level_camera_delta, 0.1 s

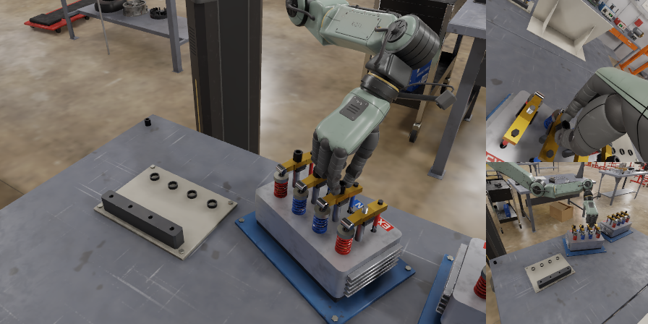R 172 505 595, -3 100 -1, -83 -3 -56, 4, tips 19 39 149, 22 71 150, 8 54 84, -13 51 74. Base. Camera 703, 0 61 79, 100 1 0

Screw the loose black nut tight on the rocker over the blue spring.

R500500500500500500505t502495500i499505500m500500499r500500500 B500500500
